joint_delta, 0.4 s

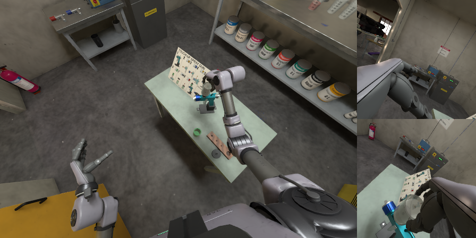R joints 25 15 94 21 -82 -8, 601 -341 330, 1 0 -100, 98 18 1, 36, tips 14 10 124, 23 80 126, 5 44 69, -11 41 61, -27 38 55. L joints -40 23 139 -36 -25 121, 383 286 451, 78 -52 -36, -61 -76 -22, 96, tips 15 12 123, 26 -105 124, 5 -106 125, -16 -106 122, -40 -102 103. Torso joints 711. Base. Head -18 69. Camera 213 -17 958, 34 -11 -93, -31 -95 0

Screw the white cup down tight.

R514360443071481922485t503510500i499490499m500500496r500500497l500500498 L501498500503500495500 B500500500 E500500
